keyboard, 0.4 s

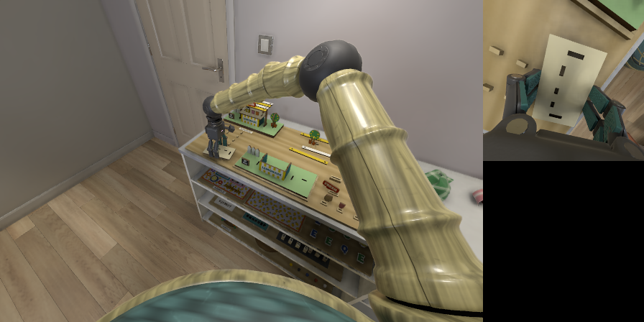R -115 593 697, 0 100 0, -35 0 -94, 83. Base. Head 9 44. Camera 630, 0 69 72, 100 0 0

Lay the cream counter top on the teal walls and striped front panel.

> d22 r60 s11 q24 x10
